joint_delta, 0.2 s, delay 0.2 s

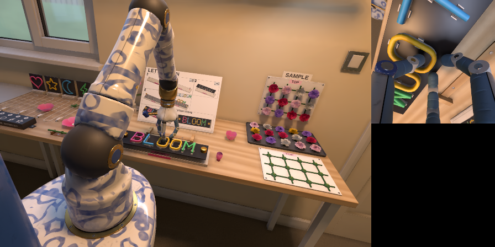R joints 8 39 7 103 -8 42 3, 513 -23 54, -5 -1 -100, 100 0 -5, 28, tips 0 -23 147, 20 11 145, -18 10 146. Torso joints 516. Base. Camera -229 -226 550, 87 14 -48, 20 -98 8

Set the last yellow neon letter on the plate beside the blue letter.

R500495501500501505499505t500499500i504503501m498501501
